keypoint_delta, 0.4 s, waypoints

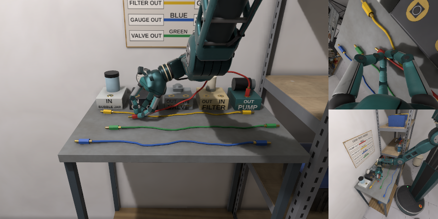R -89 355 694, -49 87 -10, 85 50 18, 5, tips 0 -6 149, 11 7 152, -11 7 152. Base. Camera 384, 0 45 90, 100 0 0

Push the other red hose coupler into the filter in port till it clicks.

R500498500504503502496498500t500505497i484491491m516491491 B500500500
